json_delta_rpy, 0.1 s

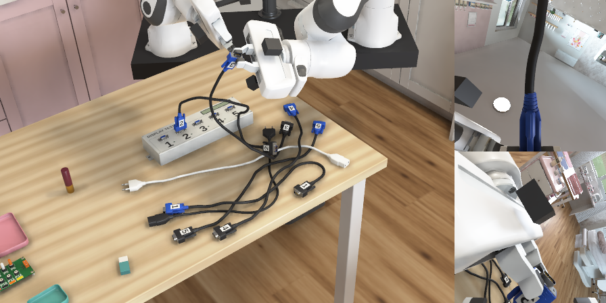R 784 -117 1151, 67 56 -48, 64 -10 76, 66. L 818 -94 1131, 31 -91 26, 90 20 -39, 15. Camera 2045 -56 1852, -78 -5 -63, -2 100 -6

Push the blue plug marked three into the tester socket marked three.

{"right": {"position": {"x": -2.2, "y": 0.9, "z": 0.6}, "rotation": {"roll": 0.1, "pitch": 2.4, "yaw": -1.9}}, "left": {"position": {"x": -3.0, "y": 0.4, "z": -1.2}, "rotation": {"roll": 0.7, "pitch": -3.1, "yaw": 0.1}, "grip": 0.00}}
